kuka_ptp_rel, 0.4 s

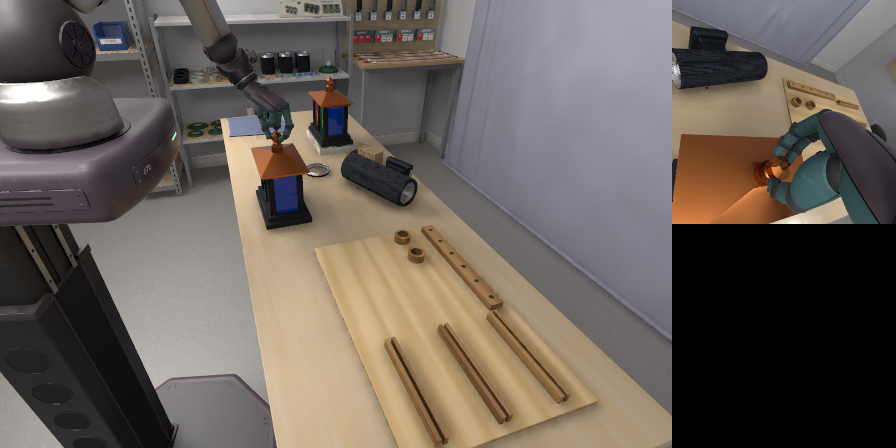R joints -78 53 -2 92 132 -51 -48, 286 448 226, 0 0 -100, 94 -33 0, 22, tips 14 27 124, 24 65 126, 6 65 126, -10 43 56, -22 42 51. Torso joints 843. Base. Camera 367 -487 578, 7 82 -56, 100 -8 1

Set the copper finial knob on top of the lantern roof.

PTP_REL {A1 0.05, A2 0.02, A3 0.06, A4 -0.04, A5 -0.04, A6 -0.04, A7 0.01}
GRIP(34.2)
SET_thumb({thumb_x 0.9, thumb_y -6.0, thumb_z 0.2})
SET_index({index_x 0.2, index_y 8.1, index_z 0.4})
SET_middle({middle_x 0.0, middle_y 7.9, middle_z 0.4})
SET_ring({ring_x 0.5, ring_y -2.4, ring_z 5.6})
SET_little({little_x -0.4, little_y 0.1, little_z 3.0})
